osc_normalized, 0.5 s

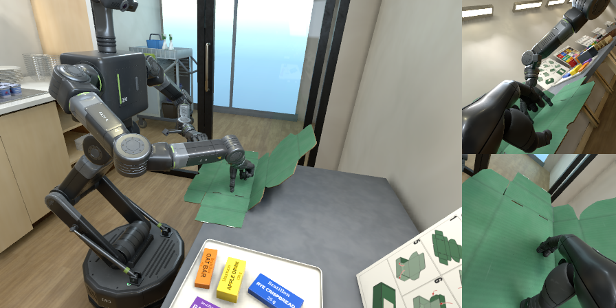R 541 -44 16, 0 2 -100, 25 97 2, 85, tips 15 -4 124, 24 96 125, 6 97 125, -10 40 66, -22 39 59. L 349 42 62, 49 -50 -71, -49 51 -71, 40, tips 15 -20 124, 24 -74 126, 6 -74 125, -10 -40 66, -21 -39 60. Base. Camera 685 -903 557, -18 88 -43, 97 23 5

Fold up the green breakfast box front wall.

[-0.005, -0.001, -0.005, 0.000, 0.000, 0.000, -0.75, 0.000, 0.000, 0.000, 0.000, 0.000, 0.000, -0.001, -0.006, 0.004, 0.000, 0.000, 0.000, 0.000, 0.000, 0.000, 0.196, -0.114, -0.241, 0.000, 0.000, 0.000, 0.16, 0.000, 0.000, 0.000, 0.000, 0.000, 0.000, 0.000, 0.000, 0.000, 0.000, 0.000, 0.000, 0.000, 0.000, 0.000, 0.000, 0.000, 0.000]
